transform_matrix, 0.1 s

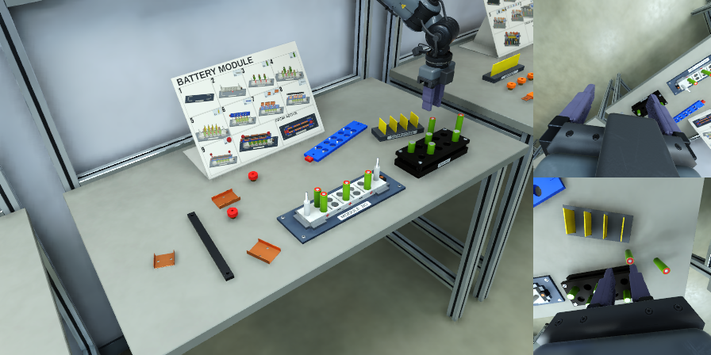R -27 -269 120, -1 1 -100, -78 62 1, 28. L 318 -39 348, 0 0 -100, 0 -100 0, 94. Base. Camera 1215 -317 747, -75 -30 -59, -31 95 -8
right matrix: -0.623 -0.782 -0.006 -0.027 -0.782 0.623 0.008 -0.269 -0.003 0.010 -1.000 0.120; gripper: 0.028
left matrix: 1.000 0.001 -0.001 0.318 0.001 -1.000 0.000 -0.039 -0.001 0.000 -1.000 0.348; gripper: 0.094
base: 0.000 0.000 0.000

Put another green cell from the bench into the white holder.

right matrix: -0.624 -0.782 -0.001 -0.041 -0.782 0.624 0.007 -0.260 -0.005 0.005 -1.000 0.110
left matrix: 1.000 0.001 0.000 0.318 0.001 -1.000 0.000 -0.039 0.000 0.000 -1.000 0.348
